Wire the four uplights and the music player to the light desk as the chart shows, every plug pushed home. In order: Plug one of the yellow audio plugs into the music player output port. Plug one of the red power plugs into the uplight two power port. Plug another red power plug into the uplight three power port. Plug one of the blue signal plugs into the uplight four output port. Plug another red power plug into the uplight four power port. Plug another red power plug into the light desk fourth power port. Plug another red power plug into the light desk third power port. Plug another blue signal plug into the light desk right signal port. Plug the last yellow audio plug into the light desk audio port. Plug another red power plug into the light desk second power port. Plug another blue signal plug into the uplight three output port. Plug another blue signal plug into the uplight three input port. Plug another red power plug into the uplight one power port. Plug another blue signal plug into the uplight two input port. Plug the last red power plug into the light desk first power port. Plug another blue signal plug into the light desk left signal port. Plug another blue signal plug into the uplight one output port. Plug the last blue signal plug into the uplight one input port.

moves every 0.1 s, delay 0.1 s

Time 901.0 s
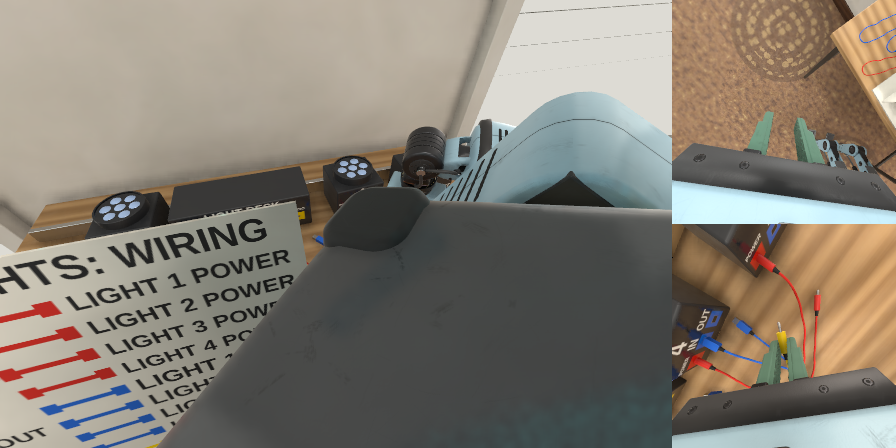C548 R540623364508598520594500465010e610563329 L385564137471594518553500584030e470522093 E442548

R446496503500481500500
R446496503500482501500
R447497502500482501500
R448497502500482501500
R449497502500483501500
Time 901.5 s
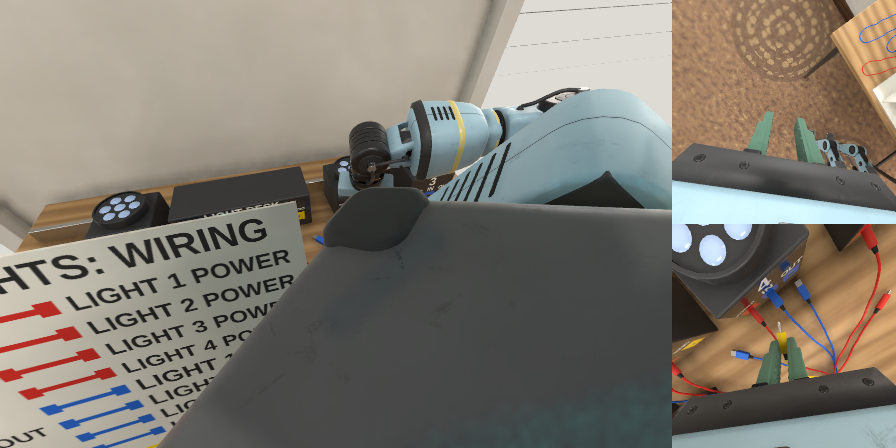C548 R512621365501598521600499499010e588551351 L385564137471594518553500584030e470522093 E442548

R449498503500484501500
R451498504500484500500e452478518
R458499503500486500500
R467499502500489501500
R481499502500493501500
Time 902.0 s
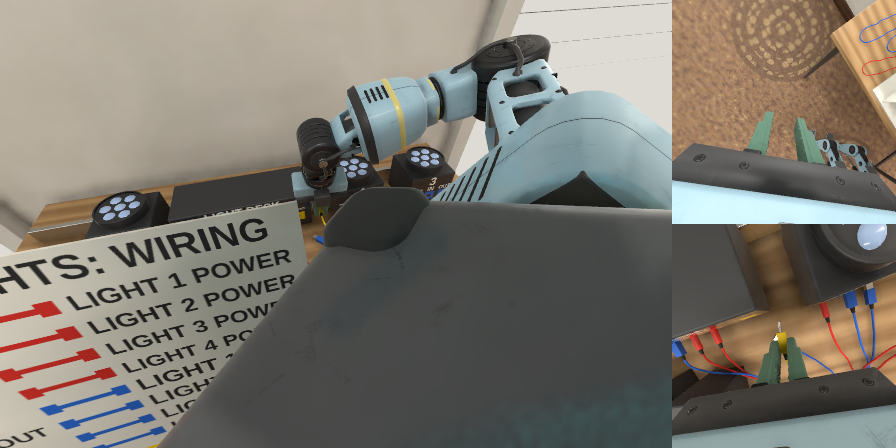C548 R489620367495598521597499525010e565540360 L385564137471594518554500584030e470522093 E442548

hold
hold
hold
hold
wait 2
R494508498
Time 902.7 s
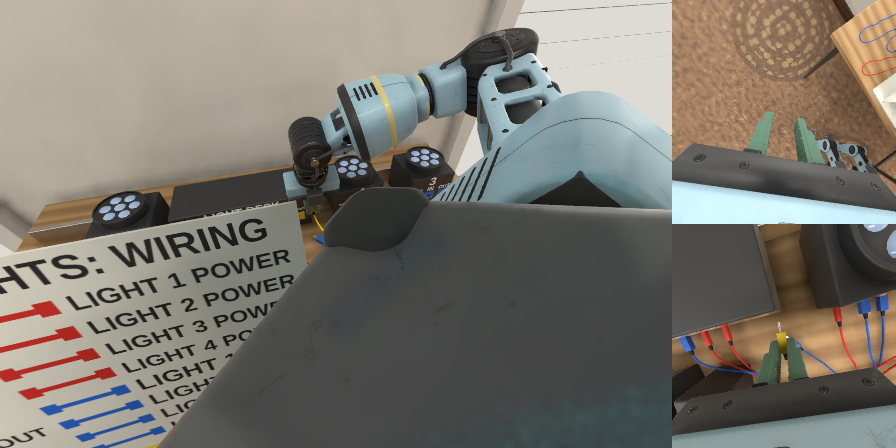C548 R487620367494598521596500527010e563539361 L385564137471594518554500584030e470522093 E442548

R488517497500499500500
R483525497501498500500
R482528497501498501500
R486525500
R492518505e483500501
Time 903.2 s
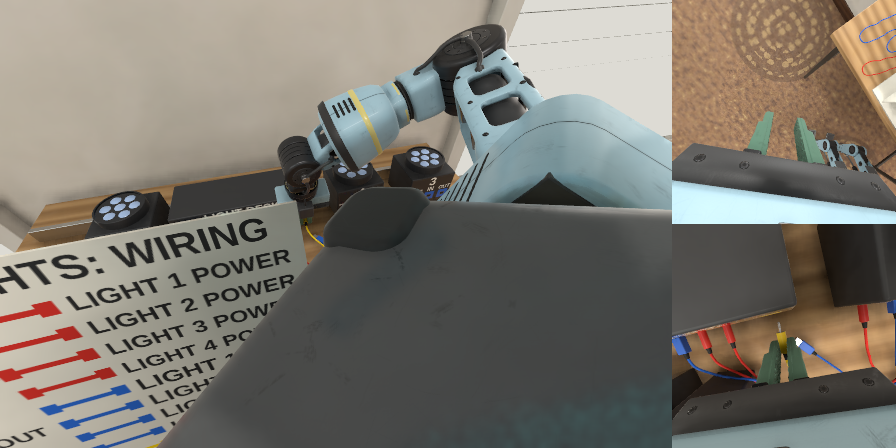C548 R481630365494598521596500529010e553539362 L385564137471594518553500584030e470522093 E442548

R497510506
R498503506
R499501506
R498499506
hold
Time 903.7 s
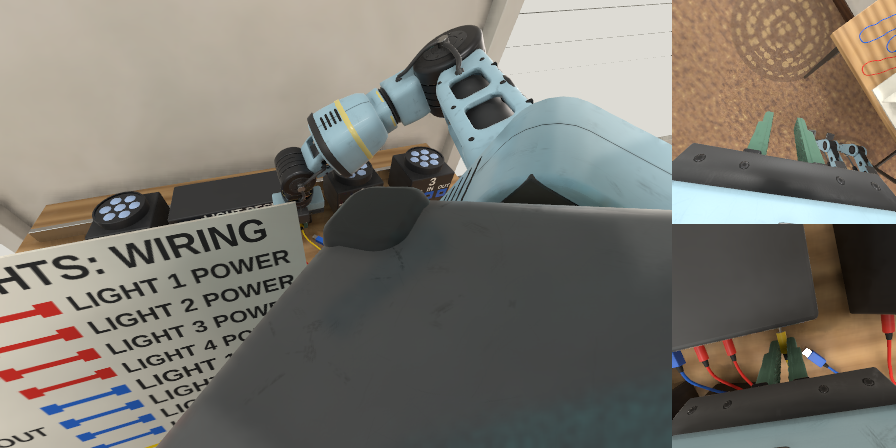C548 R478635368493598521596500530010e547540363 L385565137471594518554500584030e470523093 E442548

hold
R499501503500500500500
hold
hold
R499500505
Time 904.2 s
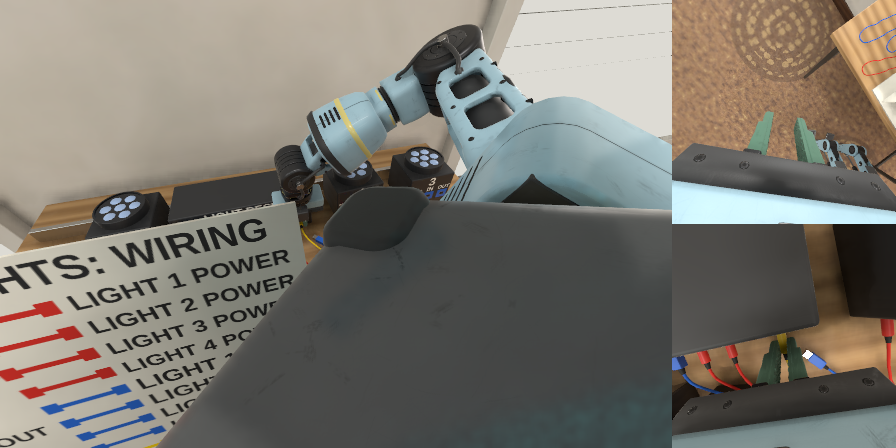C548 R478635369493598521596500530010e547540363 L385565137471594518554500584030e470523093 E442548

R497500509
R497500512
R496500514
hold
R497500510
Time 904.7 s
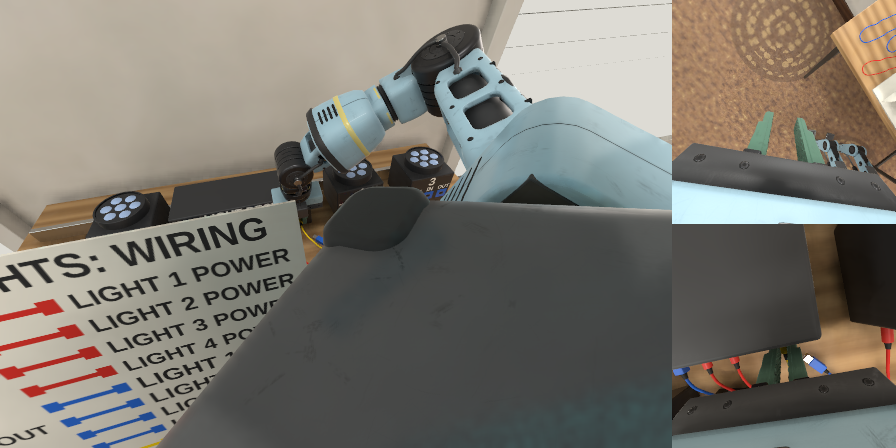C548 R477635372494598519595500530010e546540363 L385565137471594518554500584030e470523094 E442548

hold
hold
R499500503
R500500499
R500500498
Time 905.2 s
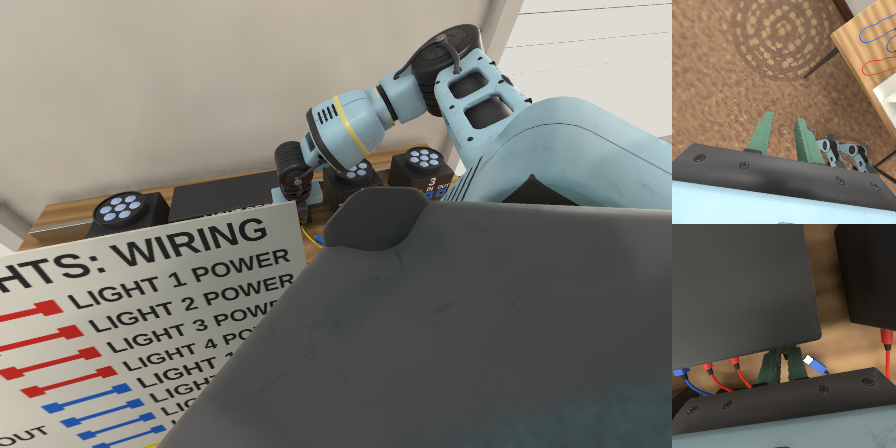C548 R477635371493598521595500530010e547539363 L385564137471594518554500584030e470523093 E442548

hold
hold
R500500499500500500514
R500500500500500500512
hold
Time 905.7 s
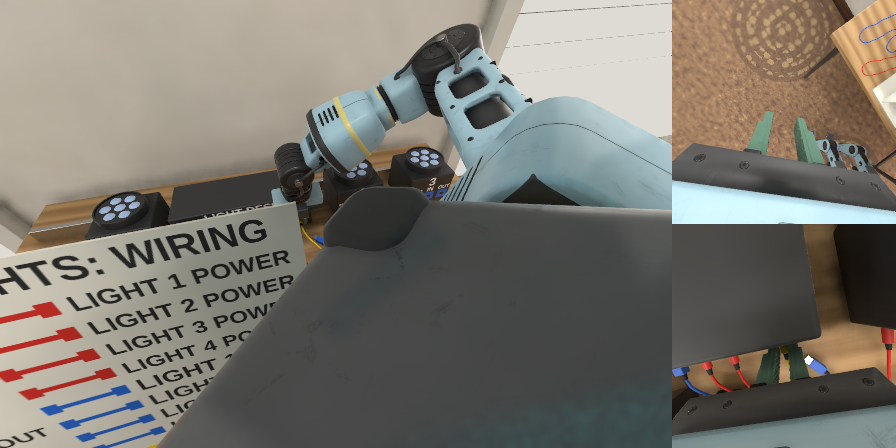C548 R477635371493597521596500530024e547539363 L385565137471594518554500584030e470523093 E442548

R500497500
R501488497
R503476493500502500500
R505465487499505500500
R508461482497509499505e518491498
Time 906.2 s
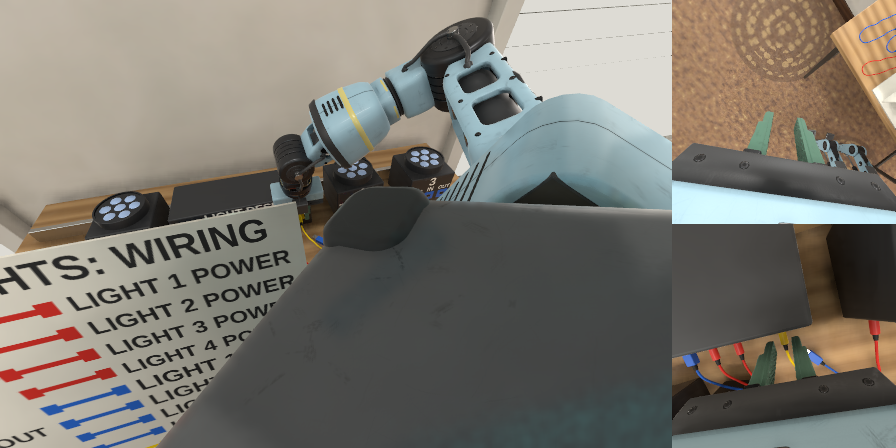C548 R479626368494598521596500526022e551536362 L385565137471594518554500584030e470523093 E442548

R517468478495518499500
R527479476494525499500
R533487475494529500500
R535492474494530500500
R535494474494531501500
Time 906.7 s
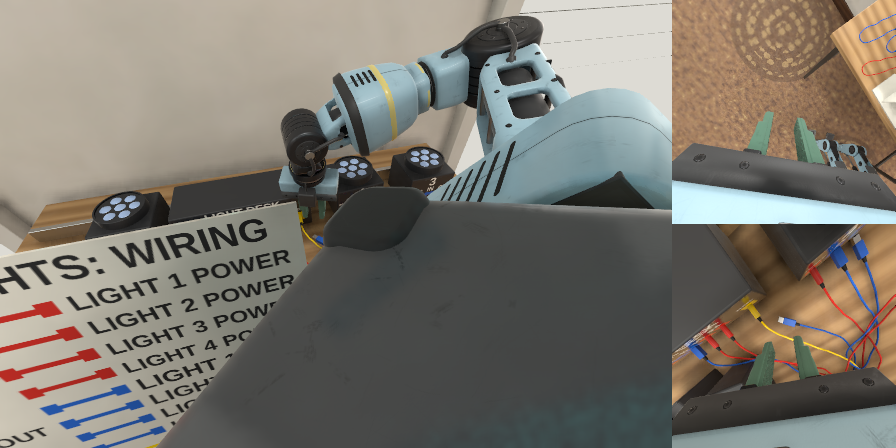C548 R493614356502599512598501482027e566537360 L385564137471594518554500584030e470523093 E442548

R535494474494531501500
R535494475495530502500
R534495476495529503500
R528496480496524503500
R520497485497518502500
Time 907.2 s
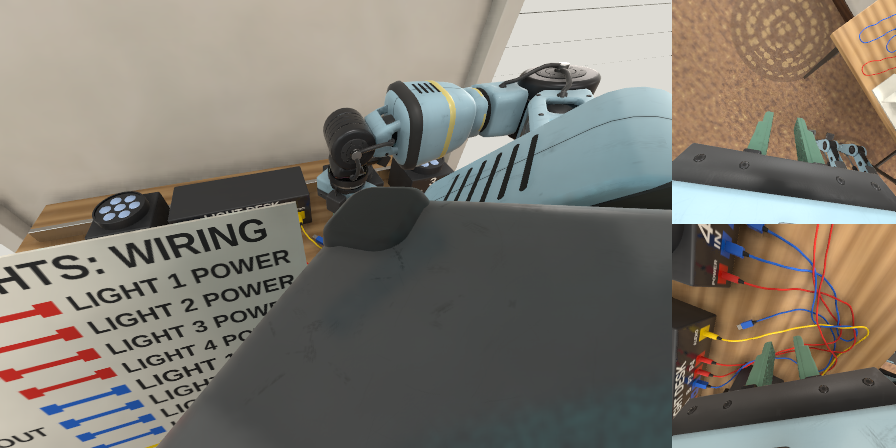C548 R509611344501600502578501437027e584548353 L385564137471594518554500584030e470523093 E442548

R510498492498509500500
R503500498
hold
R500500500500500500500
hold
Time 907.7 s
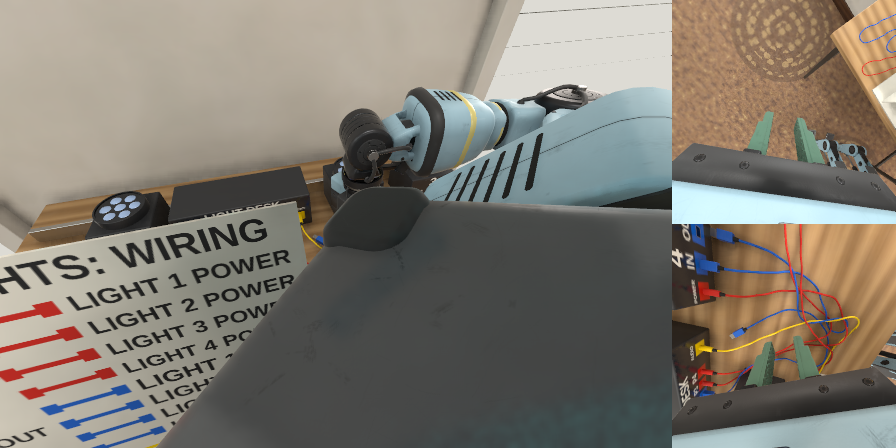C548 R513611341500600500570500429027e591554349 L385564137471594518554500584030e470523093 E442548

hold
hold
R512504507500501500500
R525509513500502499500e526521479
R536513518500504499500e531524470
R542514522501504499500e534525463
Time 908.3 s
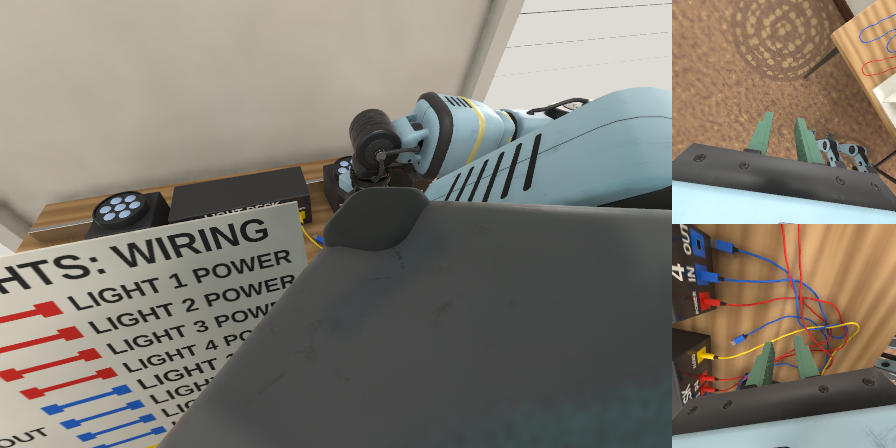C548 R520613345500600500568500427027e600561341 L385564137471594518554500584030e470522093 E442548

R545515522501504499500
R545516521501504499500
R546516520501504499500
R546516518500504498500
R546517516500503498500
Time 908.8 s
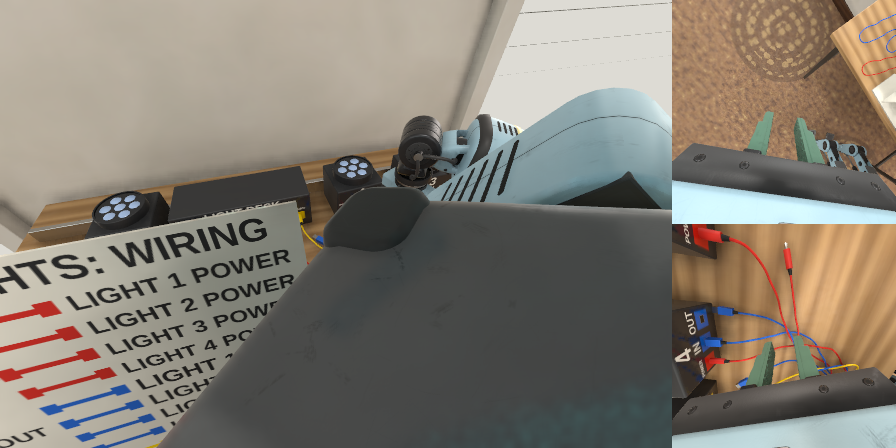C548 R543621357501600501563500422027e614571320 L385564137471594518554500584030e470522093 E442548

R545517515501503499500
R537513512
R527510508501502499500
R514505504
hold
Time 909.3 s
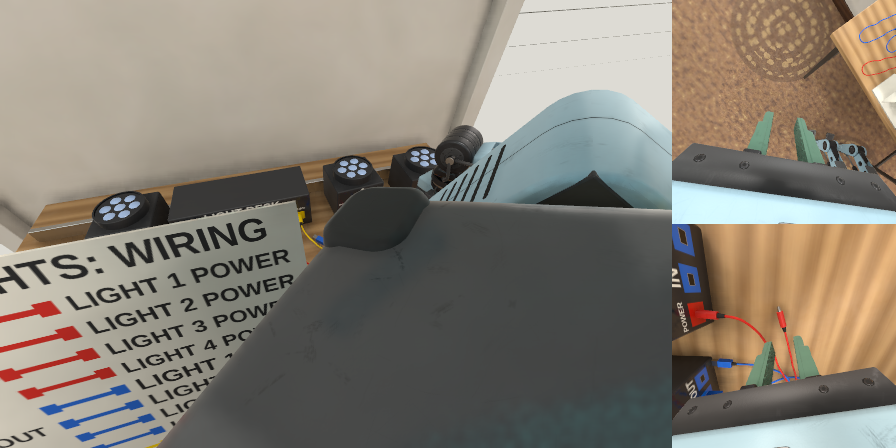C548 R561628363502600502560500420027e618572310 L385564137471594518554500584030e470522093 E442548

hold
hold
hold
R502511503500499500500
R503523505500498500500
R504530505
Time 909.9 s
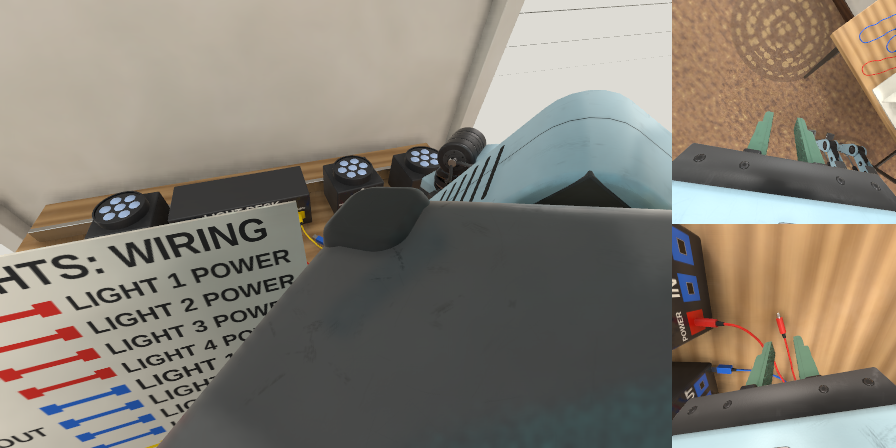C548 R563631364503600502560500420027e619572310 L385564137471594518554500584030e470522093 E442548

R503530504500498500500
R502525503
R501518501
R500510500
hold
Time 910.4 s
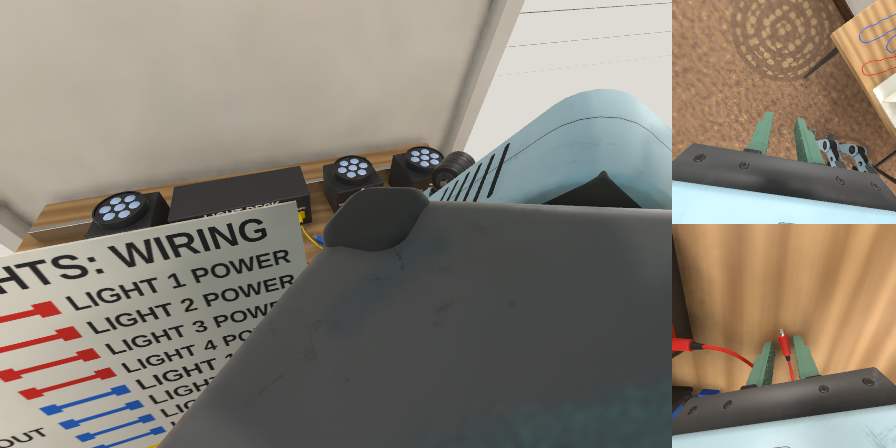C548 R564643366503600503562501421027e617574310 L385564137471594518554500584030e470522093 E442548

R500505499499500500473
hold
hold
hold
hold
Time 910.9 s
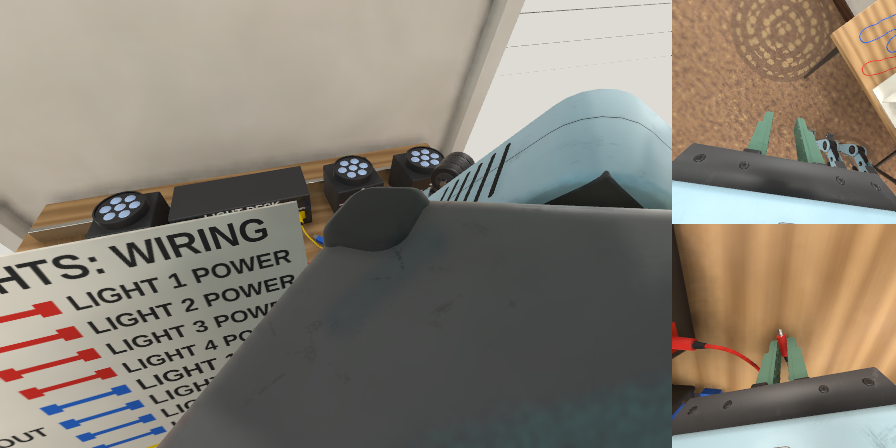C548 R564643367502600503562501421010e617574310 L385564137471594518554500584030e470522093 E442548

hold
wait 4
R500492498499499499500
R496480498500496500500
R485476500500487501500
R476481499500477500500
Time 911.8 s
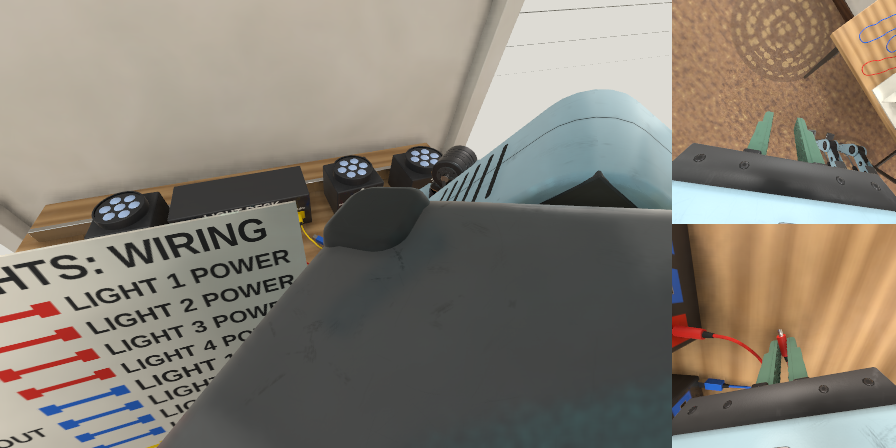C548 R561637366502600503568501427010e618572312 L385564137471594518554500584030e470522093 E442548

R470486499500471499500
R470490499499469500500
R470492498499469500500
R469492496499469500500
R467493491500469500500
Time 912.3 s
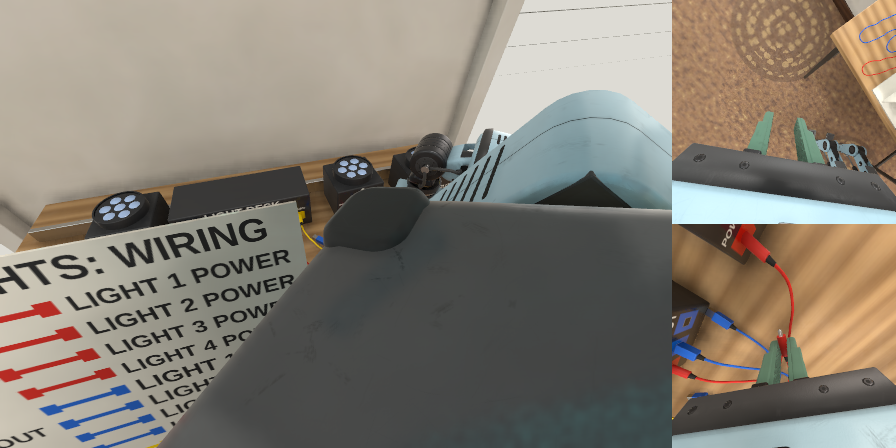C548 R545631364501600504597500475010e612567324 L385564137471594518553500584030e470522093 E442548

R464496486500470500500
R462498481500470500500
R461499478499469500500
R461499477499469501500
R460499477500469501500
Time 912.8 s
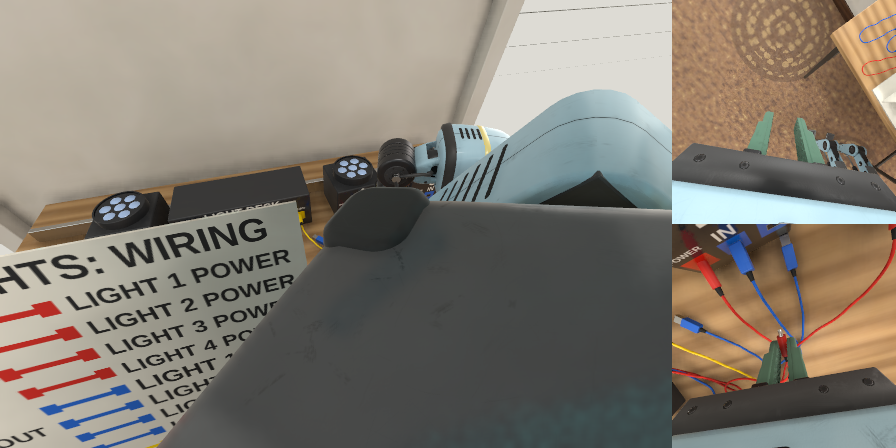C548 R526630354499600503595500532010e602560339 L385564137471594518553500584030e470522093 E442548

R459499476500469500500
R460498475500470500500
R463496472499474501500
R466493468499478501500
R470492466500482501500e451476519
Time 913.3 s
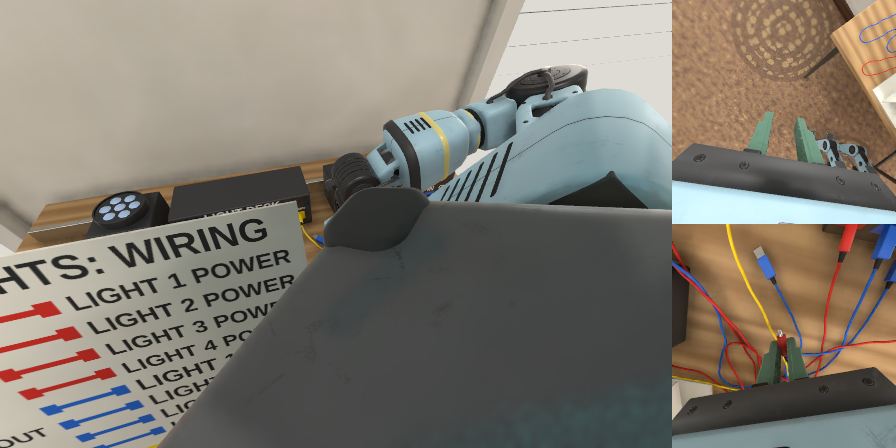C548 R508629340498600503569500572010e583549354 L385564137471594518553500584030e470522093 E442548

R472492466500485500500e452482515
R472491466500485500500
R473491467499486500500
R477493472499488501500
R482494476499490501500
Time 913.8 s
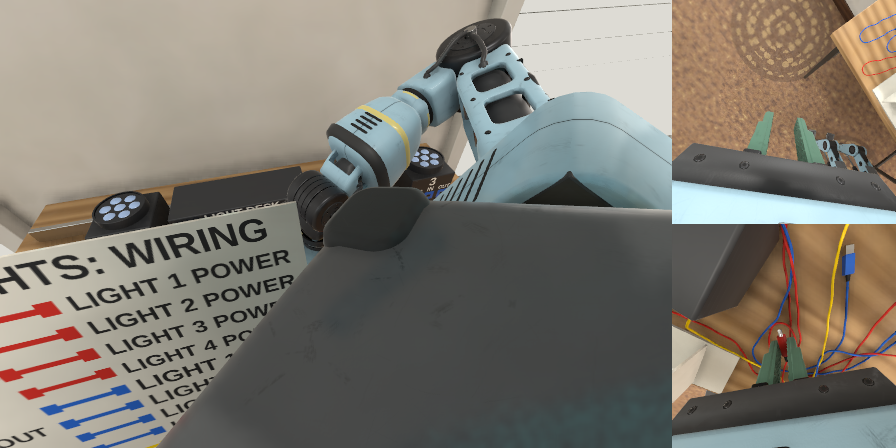C548 R492624321497600502544500590010e551536362 L385564137471594518553500584030e470522093 E442548

R490496486
R497499496500499500500
R500501500500500500500
hold
hold
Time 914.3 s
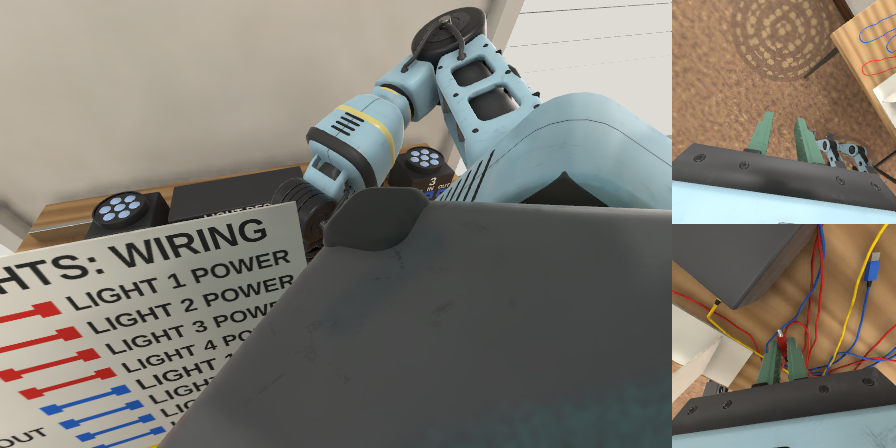C548 R490624317497600501540500592010e545535362 L385564137471594518554500584030e470522093 E442548

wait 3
R500499501
R500499502 B499500502
R501500502500501500500 B498500504
R503500502 B498500506
R504500503500502500500 B497500508
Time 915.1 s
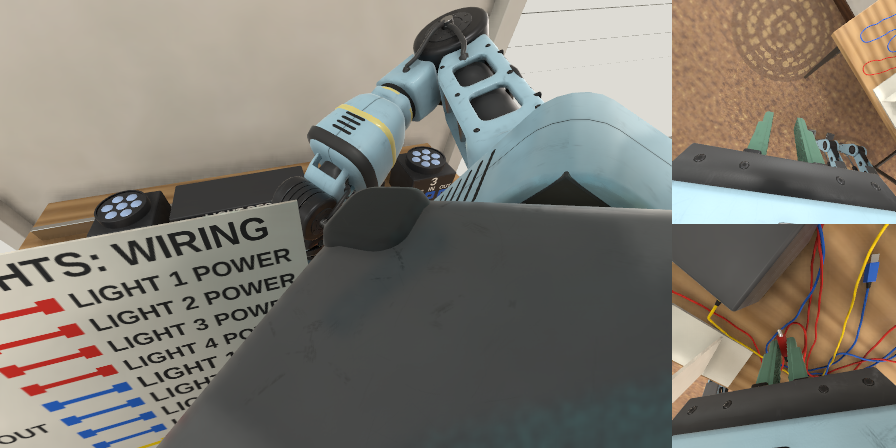C548 R490623318497600501541500591010e546535362 L385564137471594518554500584030e470522093 E442548

R504500505500502500500 B496500510
R505500506500502500500 B495500511
R506500506500503500500 B495500513
R506500506500503500500 B494500515
R506500507500503500500 B493500516
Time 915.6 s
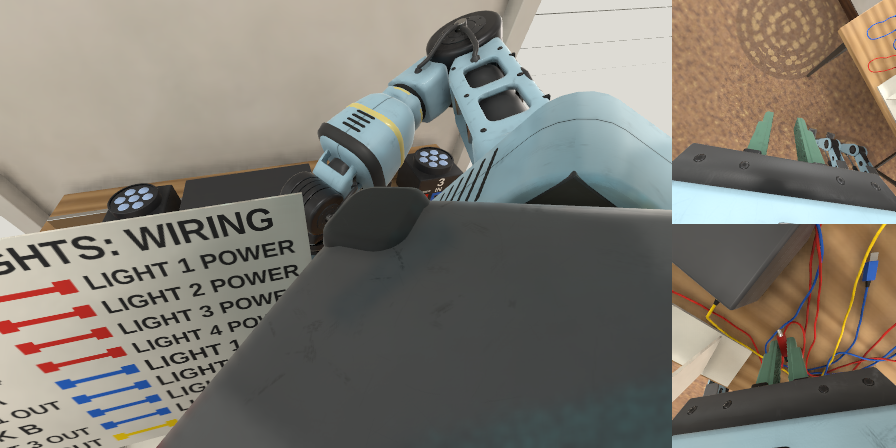C548 R493624321497600501545500589010e551535362 L385564137471594518554500584030e469523094 E442548

R507500508500504500500 B493500517
R509500508501504500500 B493500519
R509500509501504500500 B492501521
R509500509500504500500 B492501522
R509500508500504500500 B491500522
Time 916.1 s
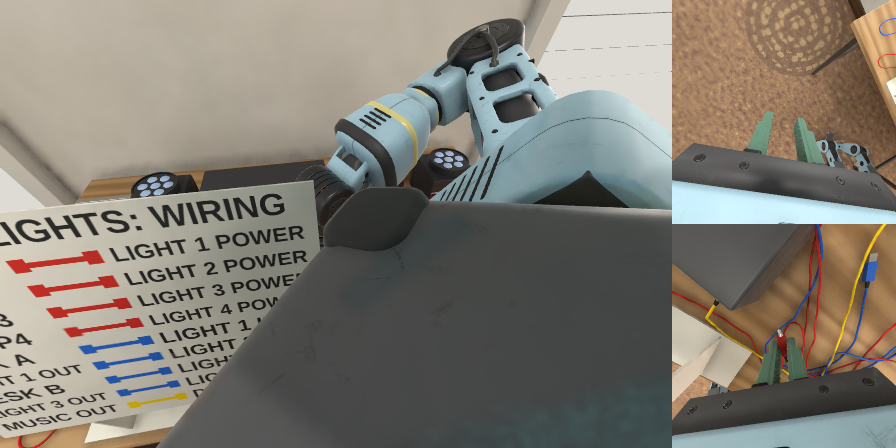C548 R497623326497600502552500586010e561538361 L385564137471594518554500584030e470523093 E442548

R510501509500505499500 B491500522
R511501510500505500500 B490500523
R511500509500505500500 B491500524
R512500508500505500500 B490500525
R512500509500505500500 B490500524
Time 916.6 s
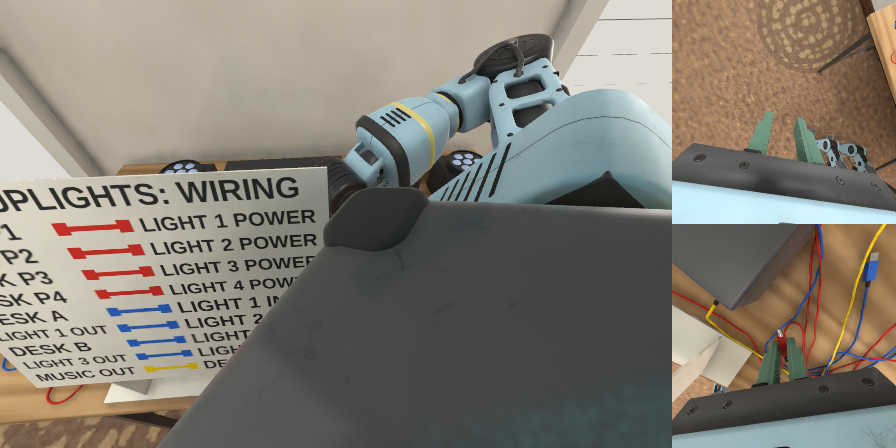C548 R503624331497600502559500581010e571542359 L385564137471594518554500584030e470523093 E442548

R512500509500505500500 B490500524
R512500508500505499500 B491500524
R511500508500505500500 B491500524
R511500508500505500500 B491500523
R512500507500504500500 B491501522
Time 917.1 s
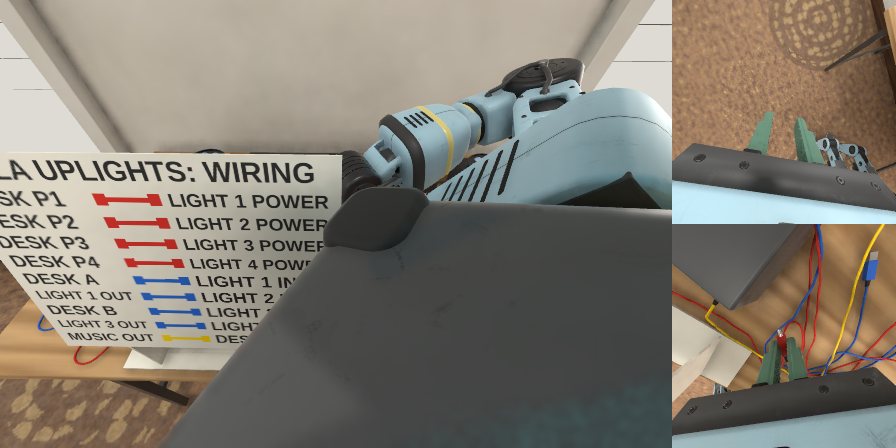C548 R508623335497600502566500575010e581547355 L385564137471594518554500584030e469523094 E442548

R511500507500504500500 B491501522
R510500506500504500500 B492500521
R510500506501504499500 B493500519
R509501506500504500500 B493500518
R508501505500503500500 B493500517
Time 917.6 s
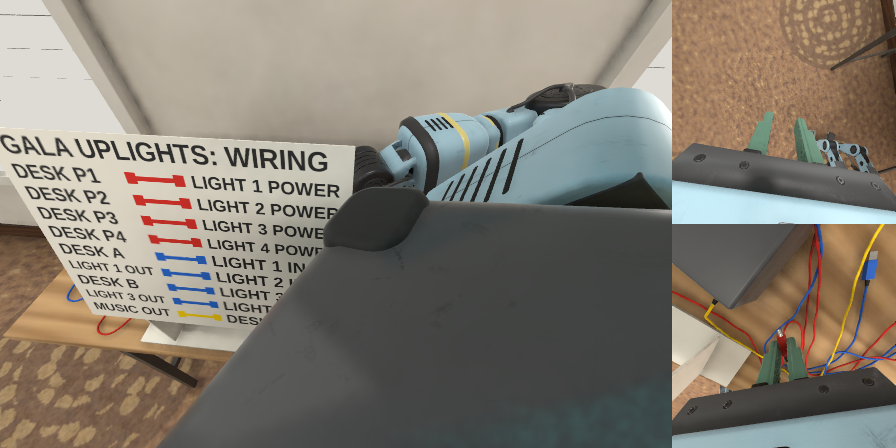C548 R514624339498600503572500570010e591554349 L385564137471594518554500584030e470522093 E442548

R508500503500503500500 B494500515
R508500503500503500500 B495500513
R506500503500503500500e508503494 B495500511
R505500503e505500496 B496500510
R505500502500501499500 B497500508
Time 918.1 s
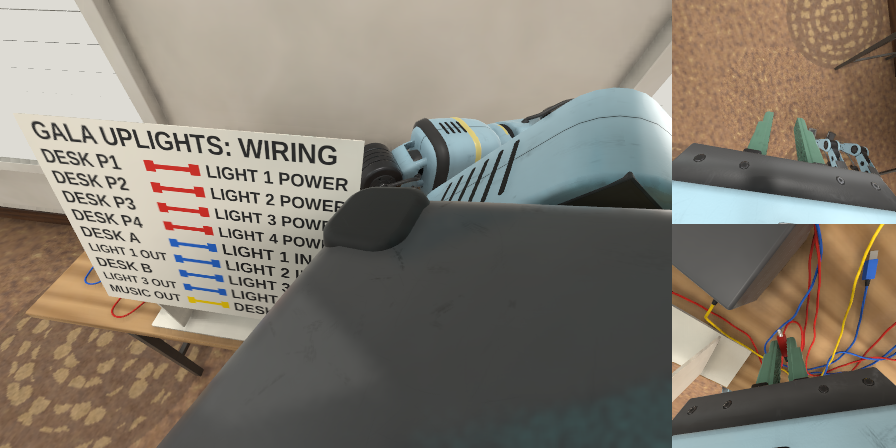C548 R517624340498600503575500566010e596557345 L385564137471594518554500584030e469522093 E442548

R503500501500501500500 B498500506
R502500501500501500500 B498500504
hold
hold
hold
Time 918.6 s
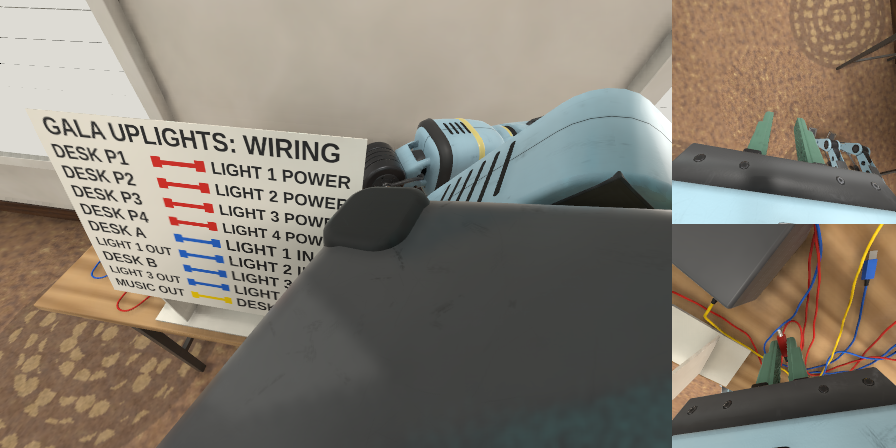C548 R518623341498600503575500566010e597557344 L385564137471594518554500584030e470523093 E442548

R498499500500499500500
R487495497500495500500
R474490495500491500500
R465487494500487500500
R461486495499486501500
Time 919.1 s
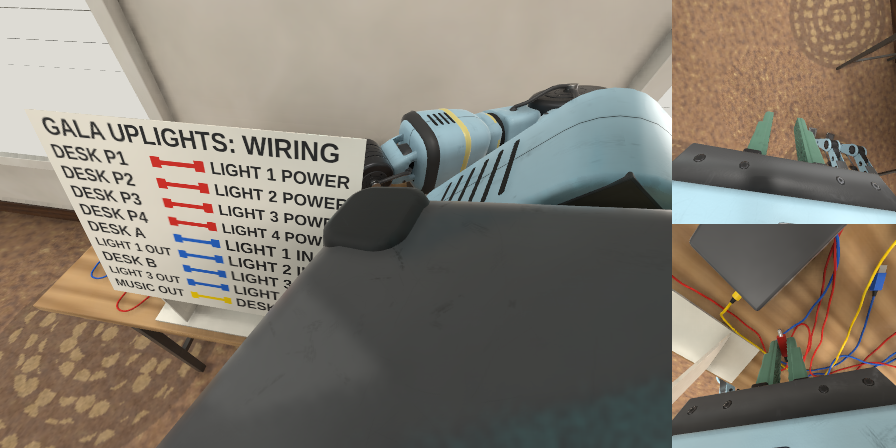C548 R509620339498600503567499574010e586550352 L385564137471594518553500584030e470522093 E442548

R460486499499485501500
R460487504500485501500
R460489508500487500500e456477512
R460490511500490500500
R464493512499501501500
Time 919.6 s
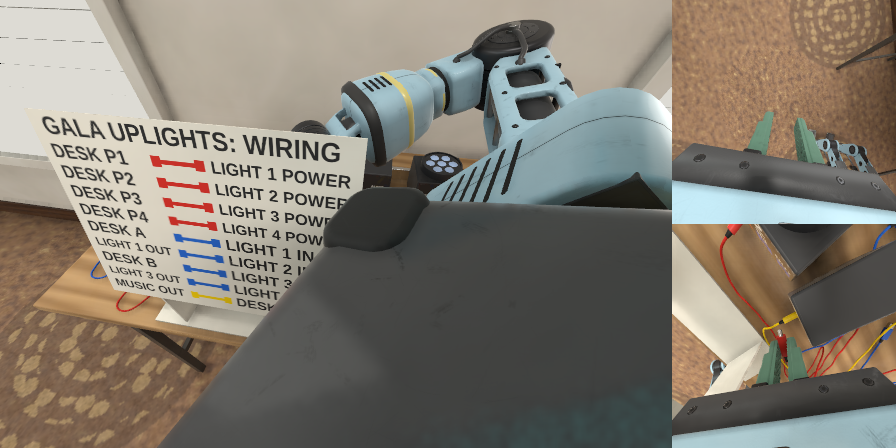C548 R488613342498600502547500588010e561534360 L385564137471594518554500584030e470522093 E442548

R467495513500513501500
R469498512500521500500
R472498512500525500500
R477498511500526501500e478497500
R483498511500526501500e486500500
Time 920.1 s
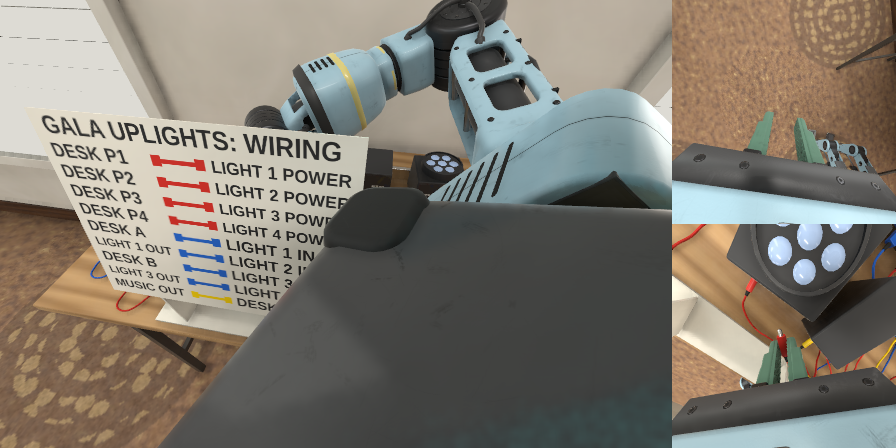C548 R473612347498600502573500569010e547529361 L385564137471594518553500584030e470522093 E442548

R494499510500526500500
R503500510500526500500
R507499509501525500500
R508499509500525500500
R507499509500526500500
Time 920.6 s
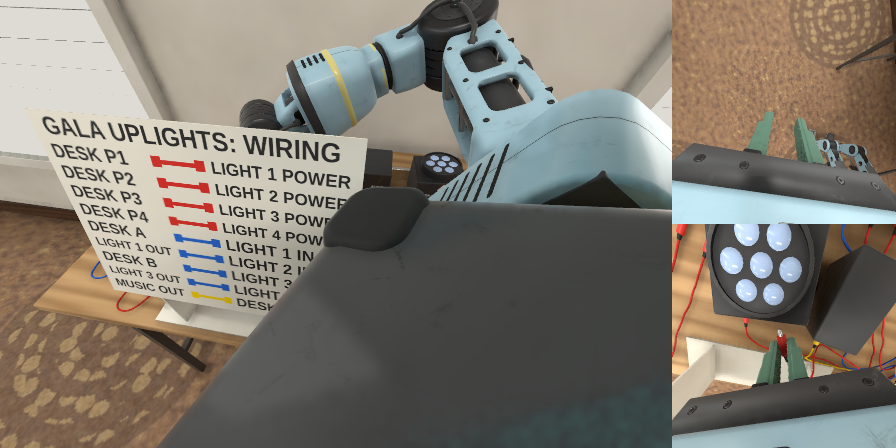C548 R472612353499600503597500522010e545529361 L385564137471594518554500584030e470522093 E442548

R507499509500526500500
R507499509500526500500
R507499509500526500500e509505501
R508500509500525500500e508506501
R509500512500524500500
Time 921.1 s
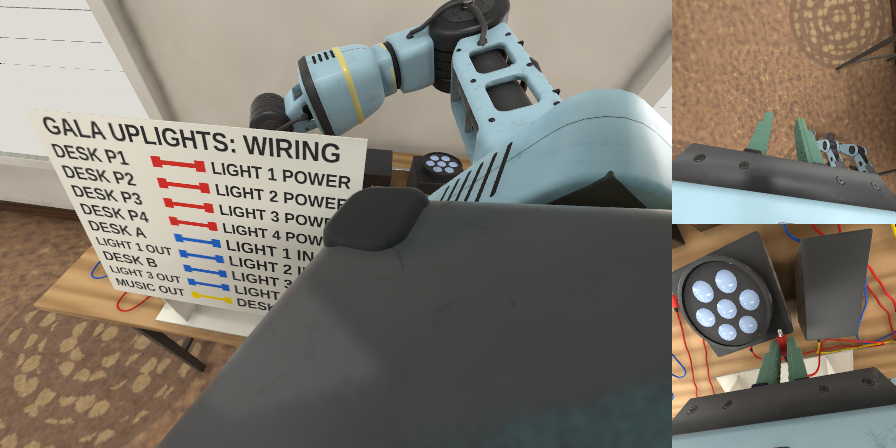C548 R476612358501600503597500474010e549531362 L385565137471594518554500584030e470523093 E442548

R511501522500521500500
R515503532500516499500
R516503537500509499500
R515503539
R513503540500495500500
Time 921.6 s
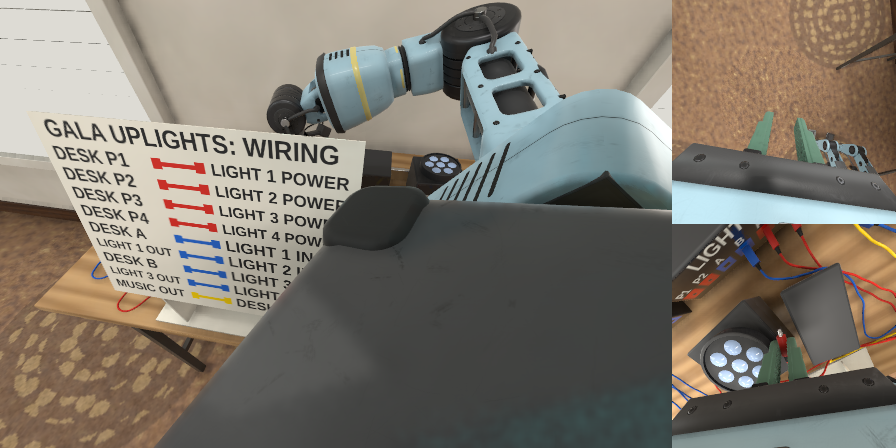C548 R482613373502600503587499451010e554533361 L385565137471594518554500584030e469523093 E442548

R511503540500488500500
R508507538500484500500e498508502
R505511535501482500500
R502516527501483500500
R499517519501486501500
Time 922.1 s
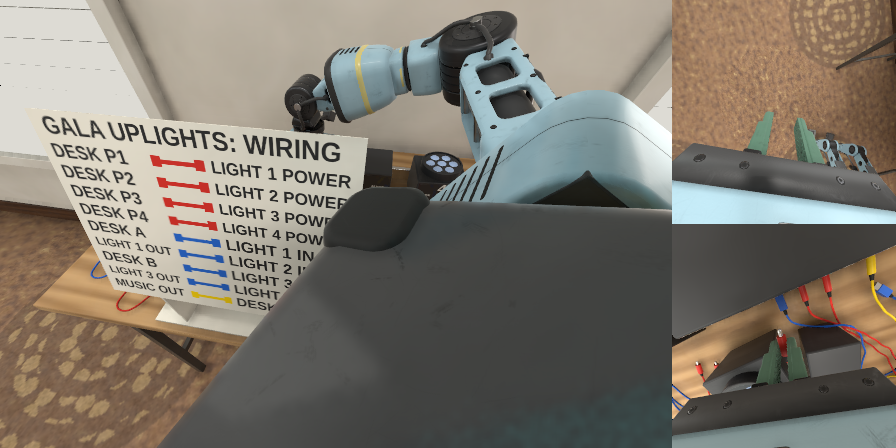C548 R487616393501600503597500475010e554535362 L385564137471594518554500584030e470522093 E442548

R500513509500492500500
hold
R499500500
hold
hold
hold
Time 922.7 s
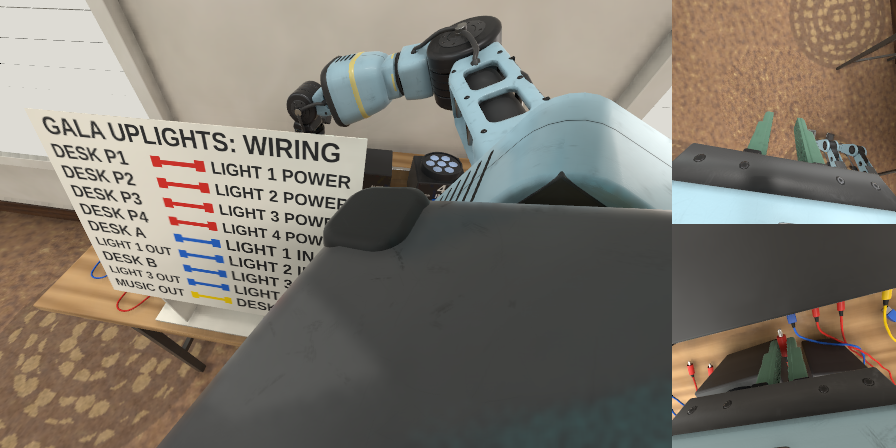C548 R486620396501600503599500484010e551537362 L385564137471594518554500584030e470522093 E442548

R498512503500499500500
R493523505500499501500
R485524507
R477517506
R474512505500499500500
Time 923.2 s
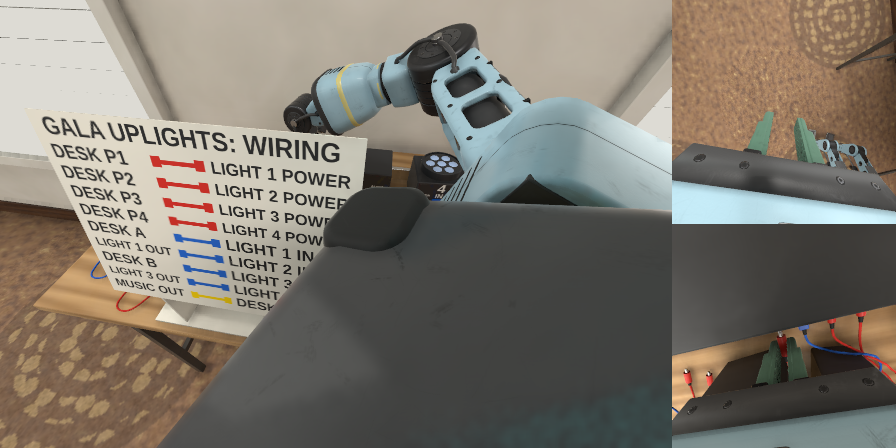C548 R482628398500600503599500485010e545539363 L385564137471594518554500584030e470522093 E442548

R472511506e466504496
R472514507e468506496
R473519507e473509496
R481515507e483507497
R486508508
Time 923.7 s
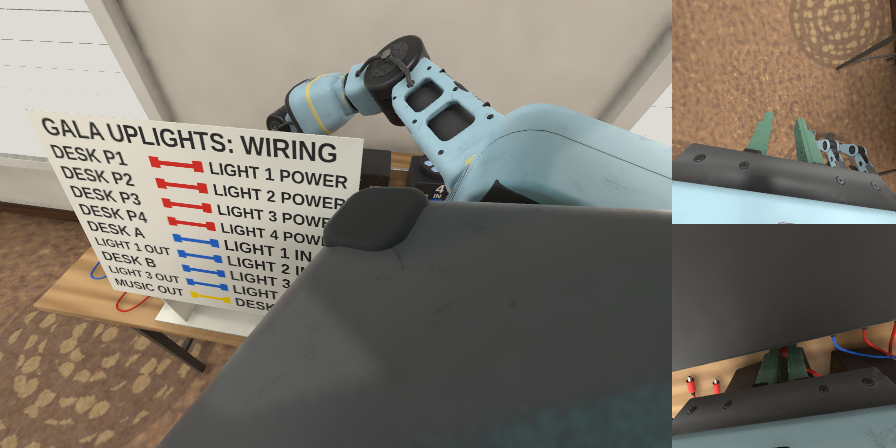C548 R472634401503600502599498486011e527543361 L385564137471594518554500584030e469523094 E442548

R490504508
R491504509
hold
hold
hold
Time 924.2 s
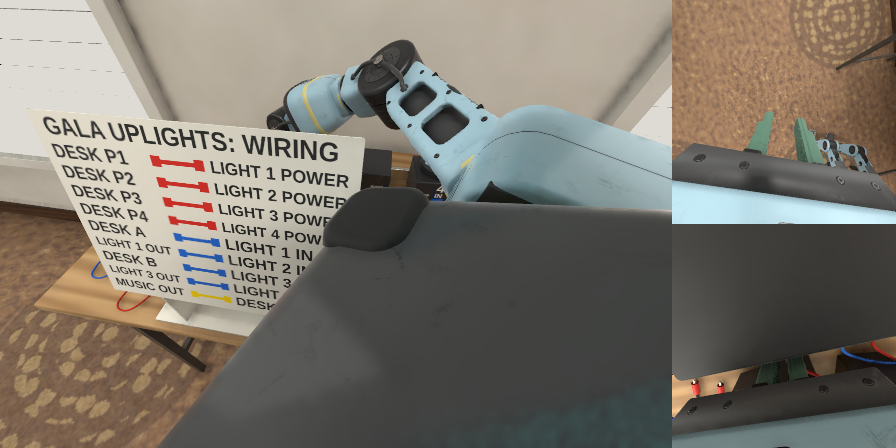C548 R472635403501600502599499486011e526544361 L385564137471594518553500584030e469522094 E442548

hold
hold
hold
R500501504
R502501507
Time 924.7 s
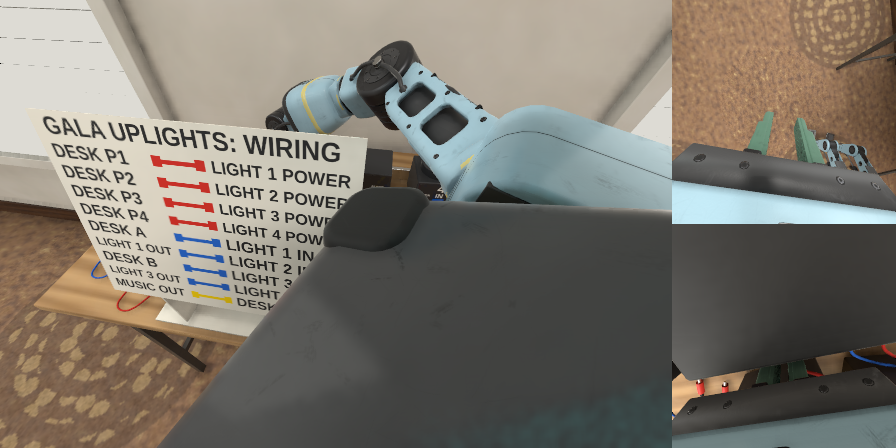C548 R471635404500600503599500487011e526544361 L385564137471594518554500584030e470522093 E442548

R502501508
R502501509
R502501509
hold
hold
